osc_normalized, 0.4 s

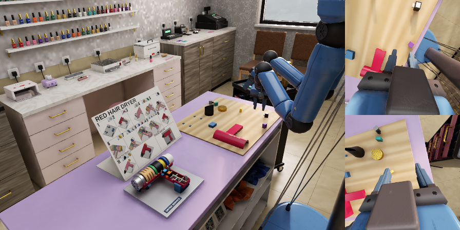R 533 -256 159, 50 -5 -87, -9 -100 0, 68. L 378 -51 137, 4 -21 -98, -98 -21 0, 32. Base. Camera -42 1165 730, 57 -68 -46, -78 -63 -4

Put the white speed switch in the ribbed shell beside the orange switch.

[0.000, 0.000, 0.000, -0.004, -0.001, 0.002, -0.44, 0.000, 0.000, 0.000, 0.000, 0.000, 0.000, 0.33, 0.000, -0.177, 0.001]
